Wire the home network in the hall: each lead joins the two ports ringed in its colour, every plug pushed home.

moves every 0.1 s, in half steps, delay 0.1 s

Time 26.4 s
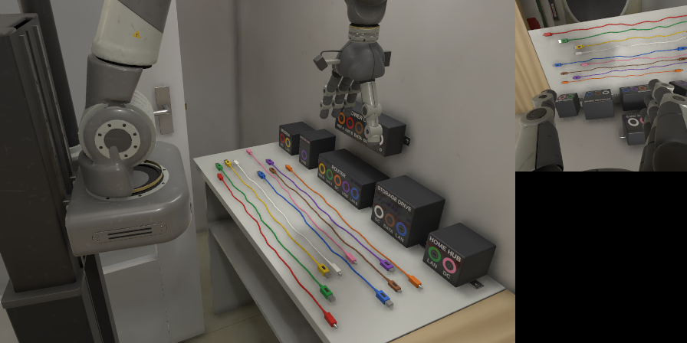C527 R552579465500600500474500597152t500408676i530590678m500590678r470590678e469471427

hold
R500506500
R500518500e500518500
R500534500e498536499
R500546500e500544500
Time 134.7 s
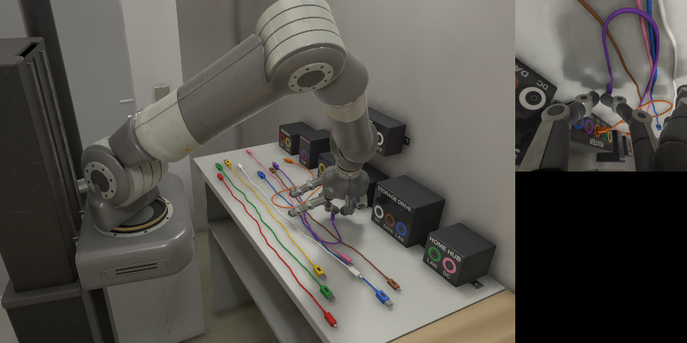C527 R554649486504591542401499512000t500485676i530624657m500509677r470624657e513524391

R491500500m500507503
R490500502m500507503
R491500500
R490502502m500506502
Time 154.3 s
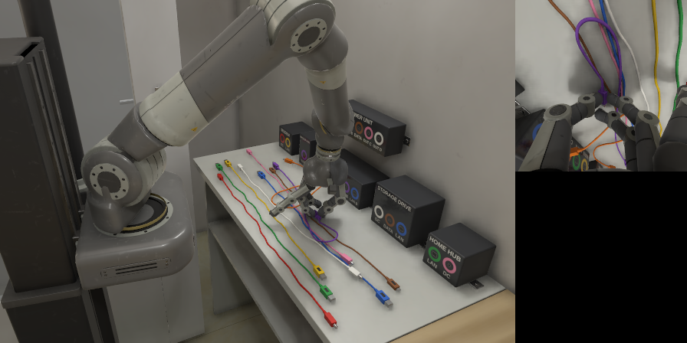C527 R541651487497599511400497501006t500491674i530624657m500520678r470500670e512516413

hold
Rr500508506
hold
Rr500508505
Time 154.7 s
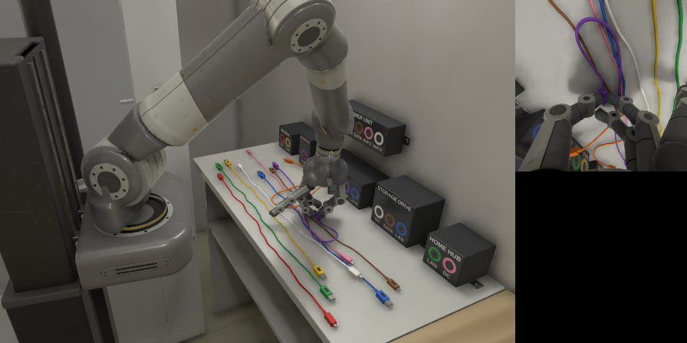C527 R541651487497599511400497501006t500491674i530624657m500520678r470504674e512516413

Rr500505503
hold
hold
hold
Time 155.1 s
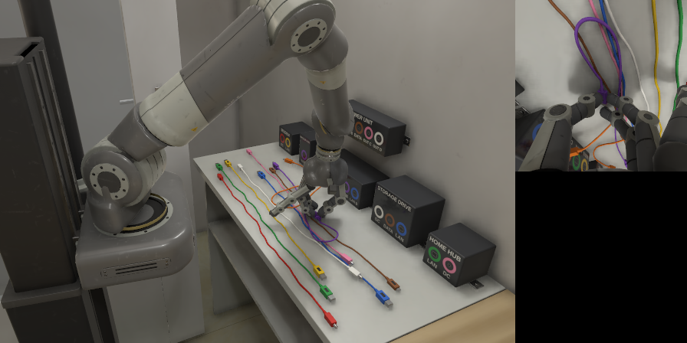C527 R541651487497599511400497501006t500491674i530624657m500520678r470510677e512516413

hold
hold
R499502497511500500500
R500502496522500501500
R501500494520494500500
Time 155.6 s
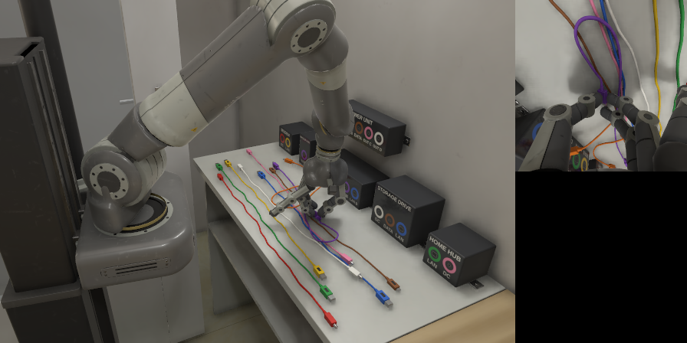C527 R541652487496599516400496501006t500491674i530624657m500520678r470510678e512517408

R500500496513486499500t500501500
R502500496506480501500
R501500494502480501500
R502500496500486500500
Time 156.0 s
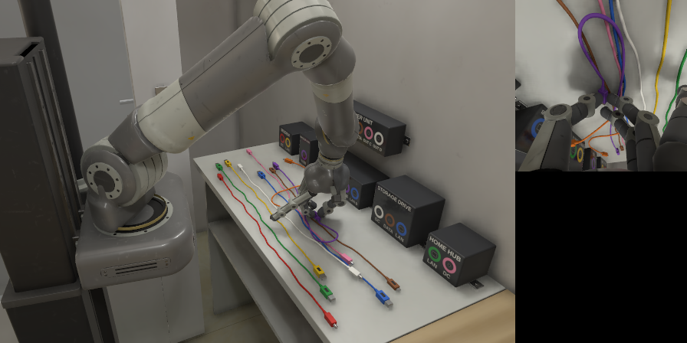C527 R541651486494597524401496489005t500492674i530624657m500520678r470510678e514520401

hold
hold
hold
R499500502494500499500
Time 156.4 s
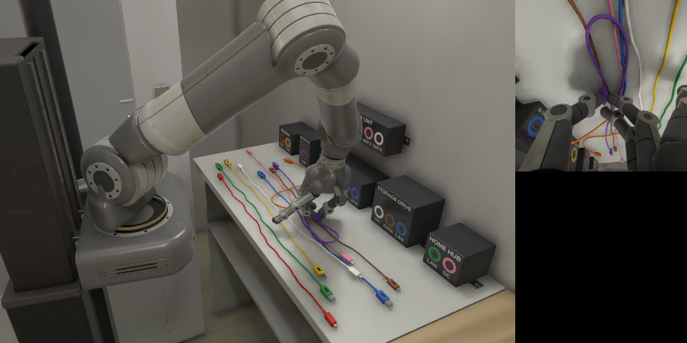C527 R541651486493597523401496485005t500492674i530624657m500520678r470510678e514521401

R498500504486500498500
R498500504481500498500
R501500503484500497500
R501498503486500496500t500499500
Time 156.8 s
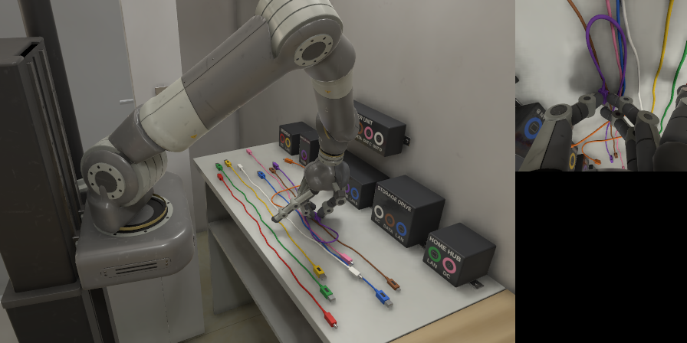C527 R541652486494599513401496485005t500492674i530624657m500520678r470510678e513518410

R499498502488500497500
Rr500501501
R500500500497500501500
R501500498
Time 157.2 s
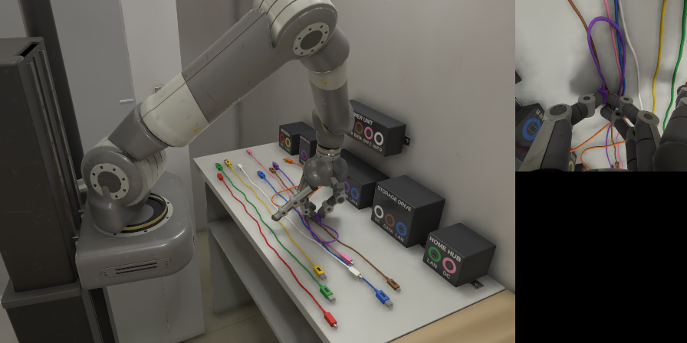C527 R541651486496600507401497485006t500491674i530624657m500520678r470511678e513518414

Rt500501500
Rr500499499
R499500497511500500500
R499500497519500502500
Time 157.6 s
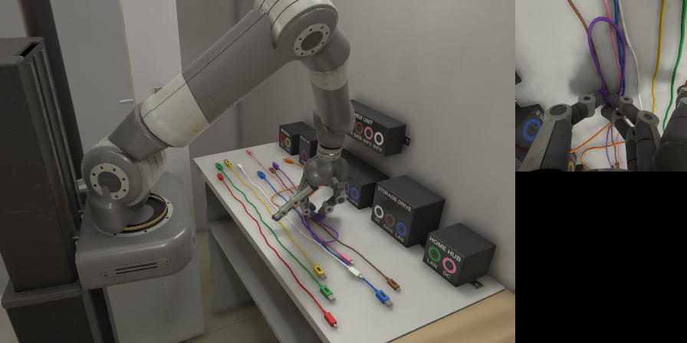C527 R541651487495600507401496485005t500492674i530624657m500520678r470510678e513518412

R500500496521500503500
R500502496518504504500
R501502498510516502500
R500500496504524500500
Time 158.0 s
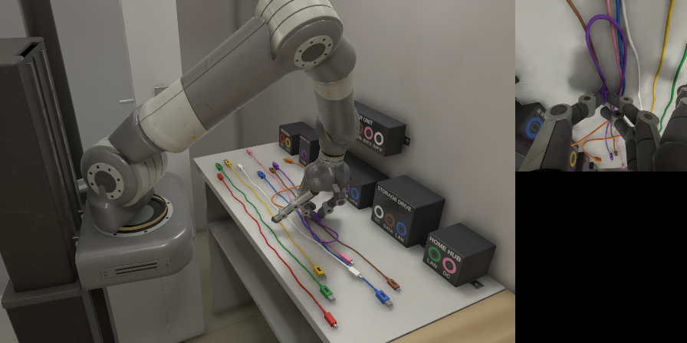C527 R541652486494598521401496488005t500492674i530624657m500520678r470510678e513519403

R499500497502504501500
R501500498500478500500
R504500500500466500500
R502500501500468500500
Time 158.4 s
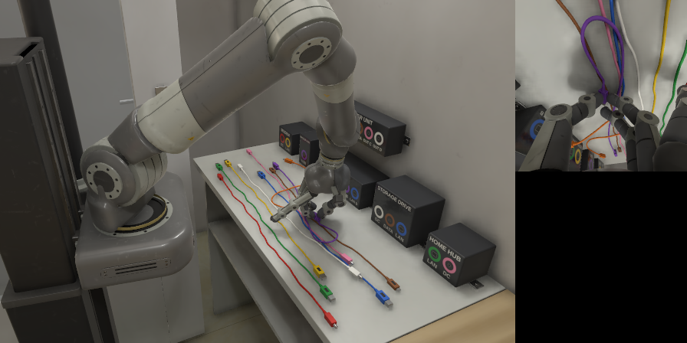C527 R541651485493597522401496484005t500492674i530624657m500520678r470510678e514521401

R498500499500496500500
R500500496500524500500
R498500495500534500500
R499500497500530500500
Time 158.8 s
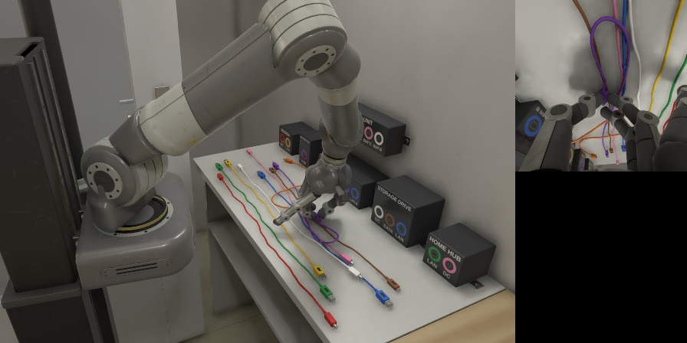C527 R541651485493597522401496486005t500492674i530624657m500520678r470510678e513519402

R501500498500506500500
R501500498500478500500r500501501
R503500499500466500500
R503500499500468500500
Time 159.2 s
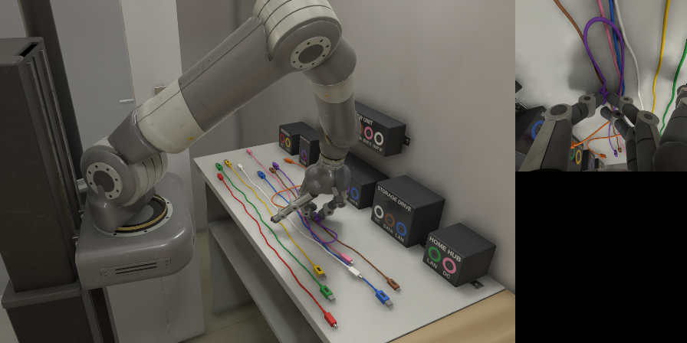C527 R541652484493597522401496484005t500492674i530624657m500520678r470511678e514521401

R498500499500494500500
R499500497500520500500
R499500497500520500500t500499500
hold
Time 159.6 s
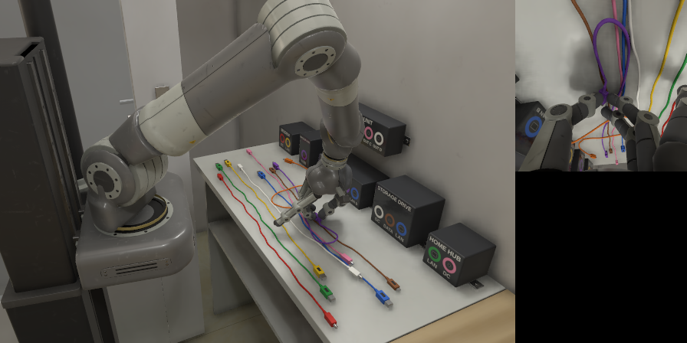C527 R541651484493597522401496484005t500492674i530624657m500520678r470511679e514520401

R500500500
hold
R500500500500502500500
R503500499500514500500
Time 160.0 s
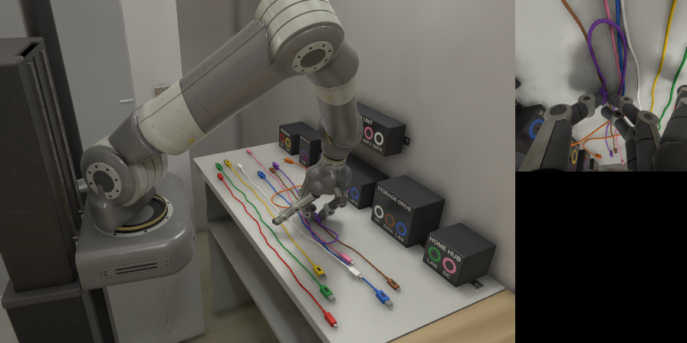C527 R541651484493597522401496486006t500491674i530624657m500520678r470511679e513520401

R503500497500528500500
R503498497500532500500
R503500497500524500500t500501500
R505500498500502500500r500499499
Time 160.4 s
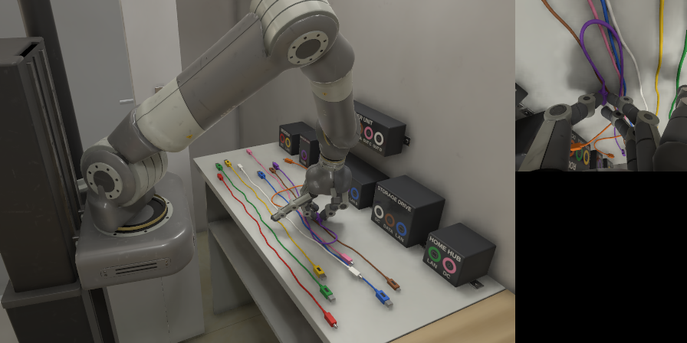C527 R542651484497597523400496505006t500491674i530624657m500520678r470511679e511517403

R507500499500480500500
R507500499500470500500
R504500500500472500500
R503500499500498500500
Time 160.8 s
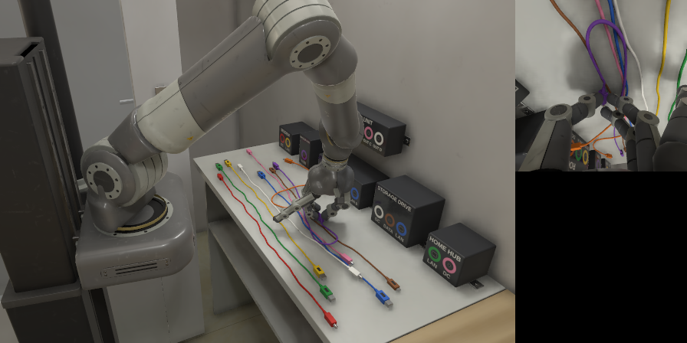C527 R543651483494597522401496491005t500492674i530624657m500520678r470510678e514520401

R499500497500522500500
R497500497498530499500
R499500497500526500500
R501500498500500500500
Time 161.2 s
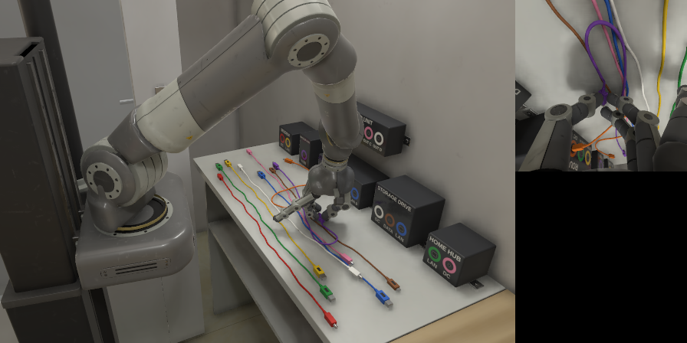C527 R543651483497597523400496505005t500492674i530624657m500520678r470511678e511517403

R502500496500478500500
R501500498500482500500
R500500500
R499500502500498500500
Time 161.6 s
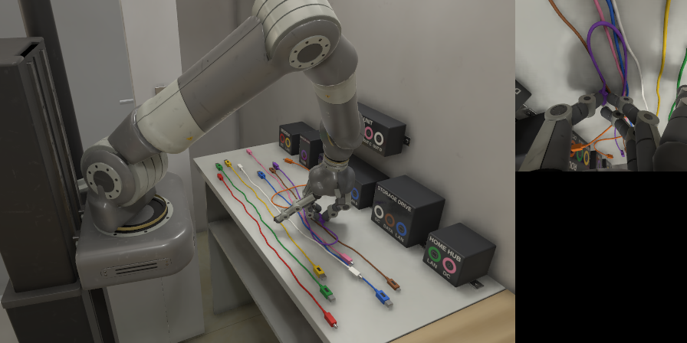C527 R543651482495597522400496496005t500492674i530624657m500520678r470510678e512519401

hold
hold
hold
R500500500494500499500
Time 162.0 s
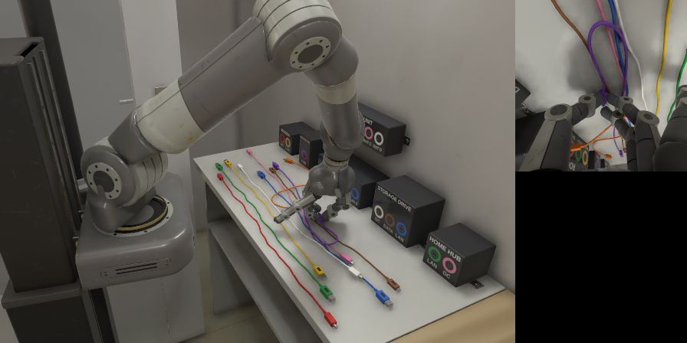C527 R543651483495597522400496495005t500492674i530624657m500520678r470510678e513519401

R499500502487500499500
R496500505483500499500
R497500503483500499500
R497498501485500500500t500499500
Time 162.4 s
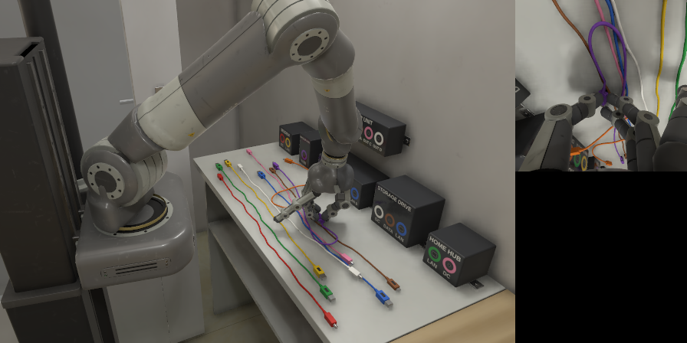C527 R543652483496599513400496496005t500492674i530624657m500520678r470510678e512517409

R497500501487498501500
R499500502492498499500
R499500502496500498500r500500501
hold
